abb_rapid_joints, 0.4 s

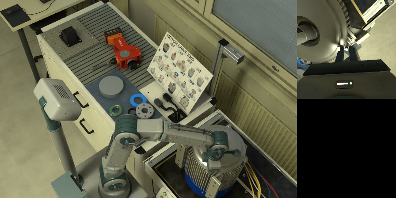R joints 26 6 -15 100 2 74 -2, 388 -268 356, 0 0 -100, -63 -78 0, 16. Torso joints 597. Base. Camera -273 -620 1798, 38 45 -81, 78 -63 2
MoveAbsJ [25.8,6.2,-14.7,100.2,1.6,74.0,-2.1], vmax, fine, tool0;
g_MoveTo 15.7;
Set_torso [596.7];
Set_base [0.0,0.0,0.0];

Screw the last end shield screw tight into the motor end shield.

MoveAbsJ [28.4,5.9,-11.6,100.5,0.7,73.7,-54.6], vmax, fine, tool0;
Set_base [-0.1,0.0,0.0];
